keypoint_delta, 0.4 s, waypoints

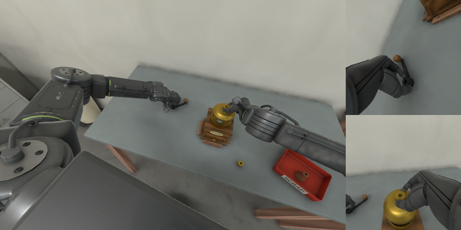R 209 428 344, -46 76 46, 71 0 71, 9, tips 12 24 104, 13 54 105, 5 38 53, -8 36 47, -18 35 42. L 4 607 498, -9 98 15, -85 0 -53, 9, tips 13 -22 104, 13 -52 105, 6 -36 57, -9 -33 52, -17 -33 47. Base. Camera 626, 0 81 58, 100 0 0

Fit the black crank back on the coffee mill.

R500510500507500507493500493t501511497i502489497m500500500r500500500l501499501 L500496500508500505492500495t501489497i502511496m500499496r500500497l500500498
